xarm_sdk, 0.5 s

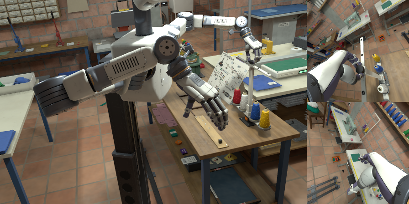R 359 -420 561, 0 -1 -100, 96 -29 0, 96, tips 15 -12 123, 21 106 124, 4 106 125, -13 107 122, -28 104 102. L 490 538 409, 0 0 -100, -78 62 0, 24, tips 14 -27 124, 24 -67 126, 6 -65 125, -10 -42 56, -22 -42 51. Base. Camera 471 -1135 976, -31 84 -44, 95 30 -10
right.set_servo_cartesian([358.7, -419.7, 560.8, -180.0, 0.3, 73.0])
right.set_gripper_position(850)
right.move_thumb(15.0, -12.0, 123.1)
right.move_index(21.1, 105.7, 124.2)
right.move_middle(4.0, 106.3, 125.3)
right.move_ring(-12.5, 106.7, 121.6)
right.move_little(-28.1, 104.4, 102.2)
left.set_servo_cartesian([489.8, 538.0, 409.3, -180.0, 0.0, -128.6])
left.set_gripper_position(210)
left.move_thumb(14.5, -27.3, 124.4)
left.move_index(24.1, -66.9, 125.5)
left.move_middle(6.4, -65.2, 125.3)
left.move_ring(-10.3, -41.8, 56.1)
left.move_little(-22.0, -41.8, 51.1)
base.move(0.0, 0.0, 0.0)

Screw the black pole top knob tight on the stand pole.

right.set_servo_cartesian([358.5, -419.6, 560.9, -180.0, 0.3, 73.0])
right.move_thumb(14.9, -12.0, 123.1)
left.set_servo_cartesian([490.4, 537.8, 409.5, -180.3, -0.4, -84.4])
left.set_gripper_position(300)
left.move_thumb(15.5, -22.3, 124.4)
left.move_index(24.1, -71.9, 125.5)
left.move_middle(6.4, -71.2, 125.3)
left.move_ring(-10.3, -40.7, 64.6)
left.move_little(-20.9, -39.3, 57.4)
base.move(-0.1, 0.1, 0.0)
